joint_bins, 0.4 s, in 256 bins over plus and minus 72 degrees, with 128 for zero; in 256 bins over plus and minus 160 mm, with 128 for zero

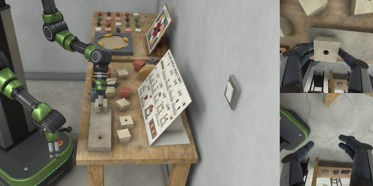R joints -4 23 49 18 -104 37, 517 -175 735, 0 -10 -99, 84 -54 6, 65, tips 0 -42 145, 12 40 146, -12 40 146. L joints -6 7 88 29 -68 131, 546 123 832, -2 1 -100, 63 -77 -2, 53, tips 0 34 145, 12 -35 147, -12 -35 146. Torso joints 693. Base. Camera 1279 -694 1772, -42 66 -62, 82 57 7

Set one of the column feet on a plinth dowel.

128 128 128 128 128 128 132 128 128 128 128 128 128 128 128 128 128 128 126 128 130 127 76 128 128 128 128 128 128 128 128 128 128 128 128 128
